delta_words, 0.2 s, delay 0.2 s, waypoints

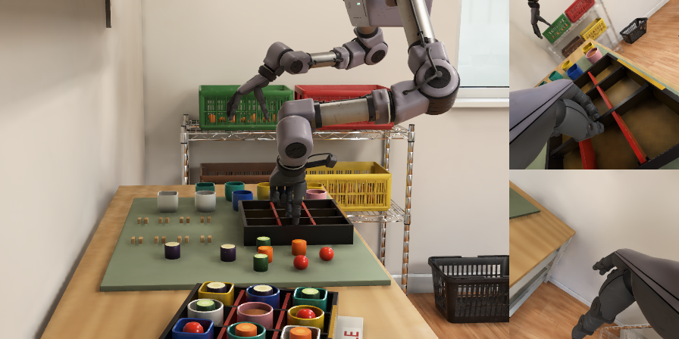R -18 288 2300, 0 100 0, -100 0 -7, 96, tips 15 -12 123, 26 105 124, 5 106 125, -16 106 122, -40 102 103. L 92 428 1561, -1 100 -3, 5 -3 -100, 1, tips 16 -37 125, 21 -53 125, 5 -54 125, -11 -40 66, -27 -38 60. Base. Camera 478, 0 20 98, 100 0 0

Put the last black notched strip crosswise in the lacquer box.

R left 1 L right 0 tipnear 1 open 2t501501500i500499500m500499500r500499500l500500500 B500500500
